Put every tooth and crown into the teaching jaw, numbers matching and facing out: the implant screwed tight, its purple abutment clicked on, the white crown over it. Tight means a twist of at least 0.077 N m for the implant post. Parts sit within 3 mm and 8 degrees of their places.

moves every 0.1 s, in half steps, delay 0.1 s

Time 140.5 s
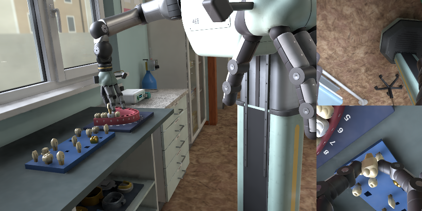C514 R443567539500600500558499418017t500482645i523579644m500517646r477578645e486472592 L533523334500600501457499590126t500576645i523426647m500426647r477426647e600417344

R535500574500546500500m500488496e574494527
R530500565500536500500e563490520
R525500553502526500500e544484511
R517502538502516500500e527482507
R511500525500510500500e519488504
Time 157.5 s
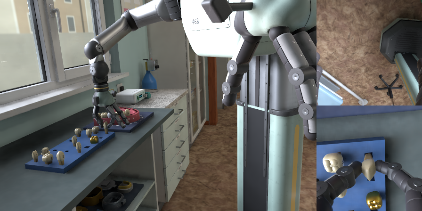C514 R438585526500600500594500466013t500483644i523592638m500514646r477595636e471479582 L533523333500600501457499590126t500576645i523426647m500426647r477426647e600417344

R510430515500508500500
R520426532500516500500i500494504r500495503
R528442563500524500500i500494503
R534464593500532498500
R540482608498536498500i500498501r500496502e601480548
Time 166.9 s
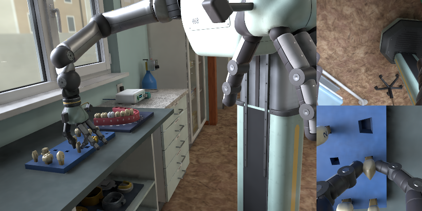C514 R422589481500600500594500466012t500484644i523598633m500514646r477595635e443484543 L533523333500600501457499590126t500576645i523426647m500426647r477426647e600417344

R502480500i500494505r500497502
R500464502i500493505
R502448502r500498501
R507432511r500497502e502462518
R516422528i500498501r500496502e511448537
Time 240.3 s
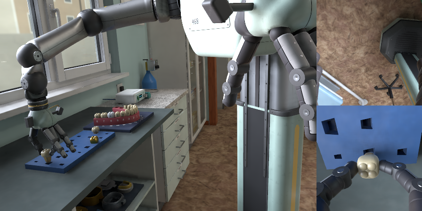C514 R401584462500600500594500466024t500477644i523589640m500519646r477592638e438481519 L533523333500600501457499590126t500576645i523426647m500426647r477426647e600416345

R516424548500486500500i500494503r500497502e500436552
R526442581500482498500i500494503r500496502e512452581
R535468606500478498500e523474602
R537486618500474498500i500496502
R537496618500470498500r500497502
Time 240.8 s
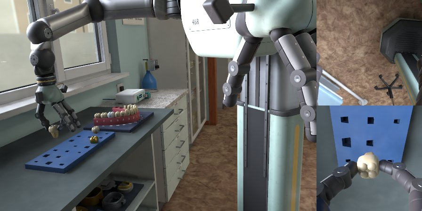C514 R406568478500600500598500479024t500477644i523580644m500519646r477585642e440469538 L533523333500600501457499590126t500576645i523426647m500426647r477426647e600416345

R537500616500468500500r500496502
R539500618502466500500
R539500620502466500500
R537498616500466498500
R537500618502464498500r500498501
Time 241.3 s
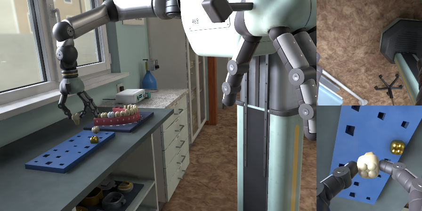C514 R416568510500600500600500509024t500477644i523578645m500519646r477581644e454469566 L533523333500600501457499590126t500576645i523426647m500426647r477426647e600416344

R537500616502462500500
R539498616500462500500
R539498618500462500500
R539498616502462500500
R539498618502464500500
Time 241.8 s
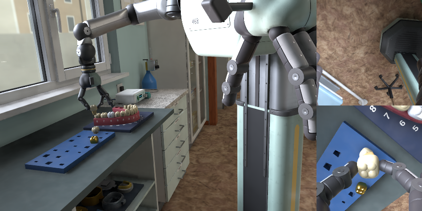C514 R425568542501600500590500543024t500477644i523578645m500519646r477579645e477472587 L533523333500600501457499590126t500576645i523426647m500426647r477426647e600416344

R537500616502466500500
R539500618502466500500
R539498618502468500500e570484526 Le500500500
R536498614502472500500e557460517 Le498500500
R536498610502474500500e548456512
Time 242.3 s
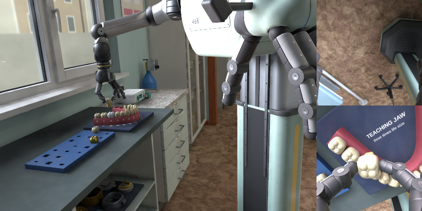C514 R435568573501600500572499569024t500477644i523578645m500519646r477579645e499474597 L533523334500600501457499590126t500576645i523426647m500426647r477426647e600416344

R533496601500478500500e535462506
R527498583500484500500e527472505
R522500566502488500500
R516500548502492500500
R512500531
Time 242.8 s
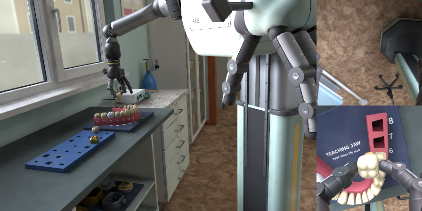C514 R443568598501600501559499581024t500477644i523578645m500519646r477579645e509465599 L533523333500600501457499590126t500576645i523426647m500426647r477426647e599416344

R508500515
hold
hold
hold
hold
R502498500500498502500
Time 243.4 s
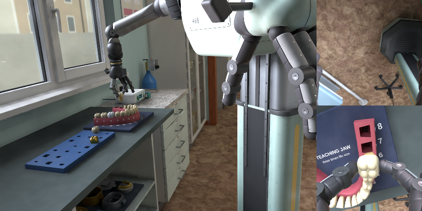C514 R444569603501600501557498582024t500477644i523578645m500519646r477579645e509464600 L533523333500600501457499590126t500576645i523426647m500426647r477426647e599416344

R502498498
R503498496500500500500
hold
hold
hold
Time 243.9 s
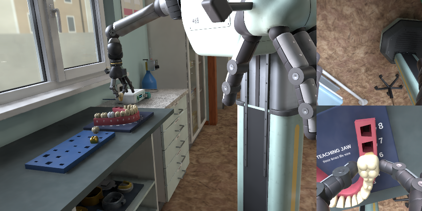C514 R444569602501600501557498582024t500477644i523578645m500519646r477579645e510464600 L533523333500600501457499590126t500576645i523426647m500426647r477426647e599416344

R502506500
R502514500498500502500
R502524500498498502500
R500530500
R500536500
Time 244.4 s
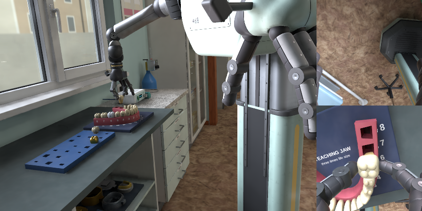C514 R444573602500600500556500583024t500477644i523578645m500519646r477579645e509465600 L533523334500600501457499590126t500576645i523426647m500426647r477426647e599416344

R502536500
R504534500
R504530500
R504522501e494514499
R502514500e498510500
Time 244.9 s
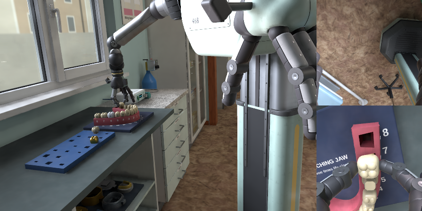C514 R444582602500600500556500583024t500477644i523578645m500519646r477579645e505466599 L533523334500600501457499590126t500576645i523426647m500426647r477426647e599416344

R502506500
hold
hold
Rt500504499m500495499
R502498500t500499500m500499500
Rm500501500
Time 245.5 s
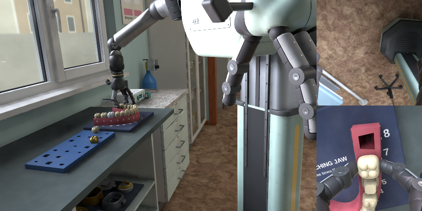C514 R444584602500600500556500583024t500477644i523578645m500520646r477579645e504468599 L533523333500600501457499590126t500576645i523426647m500426647r477426647e599416344

Rt500499500
Rt500499500m500501500
R502498500t500499500
R502494500t500496500m500504500
R502490500
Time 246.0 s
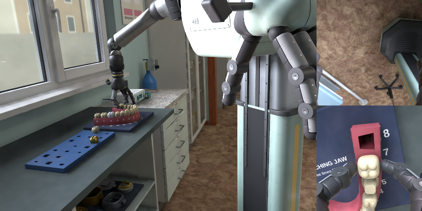C514 R444584602500600500556500583028t500475644i523578645m500522647r477579645e504468599 L533523333500600501457499590126t500576645i523426647m500426647r477426647e599416345

R502478500i500506497m500504500r500506497
R501466496498502500500t500499500i500514492r500513492
R495460474498512500500i500514492r500514492
R489464447500522500500i500513491m500501500r500513491
R480474420500536500500t500499500i500512491r500511491
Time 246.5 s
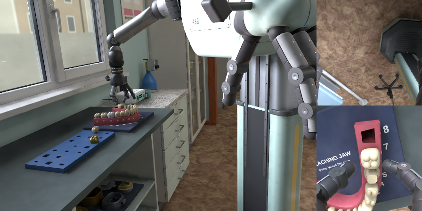C514 R443577600500600499559500580036t500472645i523589639m500526647r477590639e507466599 L533523334500600501457499590126t500576645i523426647m500426647r477426647e599416345

R476486402500548500500i500510492r500505496
R472494393500556500500
R475498394500560500500
R475498396498564502500r500504496
R477498398498566500500i500501499r500504496
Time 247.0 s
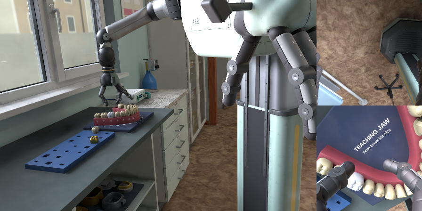C514 R437574574500600500588500547037t500471645i523601630m500526647r477599633e498469597 L533523333500600501457499590126t500576645i523426647m500426647r477426647e599416344

R475500396498566500500
R475500396500562500500r500502498
R475502396500558500500
R476506402498550500500
R480510418498540500500r500503498
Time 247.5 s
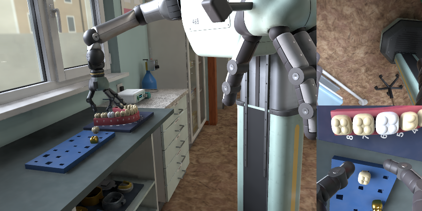C514 R430574547500600500600500490037t500471645i523602629m500526647r477598634e481473590 L533523333500600501457499590126t500576645i523426647m500426647r477426647e600416345

R486512437500528500500
R493516459500518500500r500504496e463504474
R497518476500510500500r500504497
hold
R502504500
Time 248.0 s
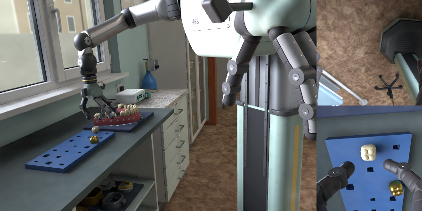C514 R426578531500600500594500467037t500471645i523602629m500526647r477601631e469476582 L533523333500600501457499590126t500576645i523426647m500426647r477426647e600416345

hold
R502498500
R502498500t500501500m500499500
R500506500i500500501m500496499
R498514502t500505499i500498502m500491498r500496503
R500524502498502502500t500500501i500500501m500499500r500501500
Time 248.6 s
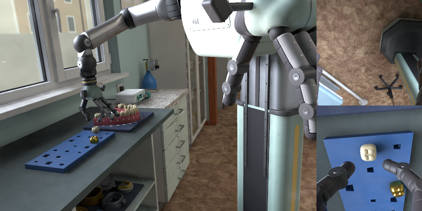C514 R425580531500600500594500467035t500472645i523603629m500524646r477602629e469476581 L533523333500600501457499590126t500576645i523426647m500426647r477426647e600416345

R502532500t500500501m500503501
R502534500
R502532500
R502524502i500502498m500501500
R502516502
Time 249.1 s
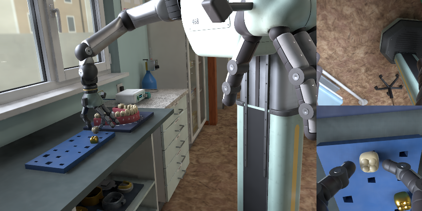C514 R425589531500600500594500466035t500472645i523601631m500525647r477602629e467479580 L533523333500600501457499590126t500576645i523426647m500426647r477426647e600416345

hold
R502500500
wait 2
Rt500503500i500502498m500498500
Rt500506500m500495500
hold
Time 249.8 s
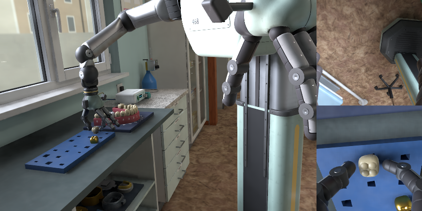C514 R425590531500600499594500466035t500473645i523601631m500525647r477602629e467479579 L533523333500600501457499590126t500576645i523426647m500426647r477426647e600416345

Rt500506500i500502498m500495500
Rt500503499m500497499
Rt500506498i500500499m500492498r500497503
Rt500508497i500497503m500487496r500494505
Rt500509497i500494505m500487496
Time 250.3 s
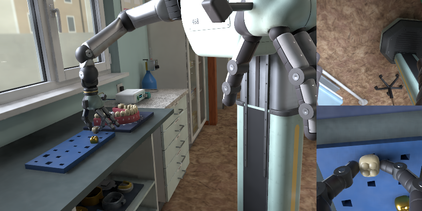C514 R425590531500600499594500466024t500479645i523600632m500520646r477602629e467479579 L533523333500600501457499590126t500576645i523426647m500426647r477426647e600416345

Rt500509497i500494505m500487495r500494505
R502486500i500494505m500487496r500494505
R502470500i500495503r500493505
R502452500i500496502r500493505
R503438506500496500500r500493504
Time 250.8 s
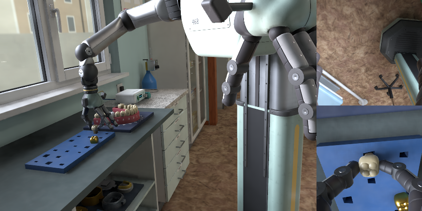C514 R425587531499600499594500466022t500479645i523590639m500519646r477593637e468478580 L533523333500600501457499590126t500576645i523426647m500426647r477426647e600416345

R505424524500486500500r500493504
R510424547502472498500
R516442579502458498500i500504497r500494503
R519466604500448500500
R520486614500442500500r500496502
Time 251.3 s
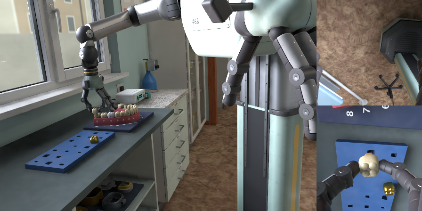C514 R427570541500600500599500485022t500479645i523584643m500519646r477584643e478473588 L533523333500600501457499590126t500576645i523426647m500426647r477426647e600416345

R521496616502438500500r500496502
R520500610502436498500
R520498610502436498500e553496520 Le500500498
R520498610500436500500
R520498614500438500500
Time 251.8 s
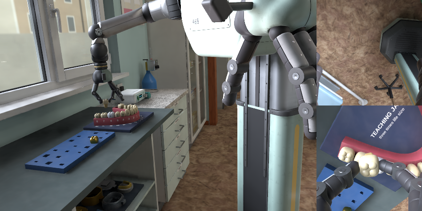C514 R432568571501600500591499540022t500479645i523584643m500519646r477578645e495471596 L533523333500600501457499590126t500576645i523426647m500426647r477426647e600416344

R520498608502444500500
R518498597502454500500
R517500585502464500500
R513500569502474500500
R510500549500484500500e504500501
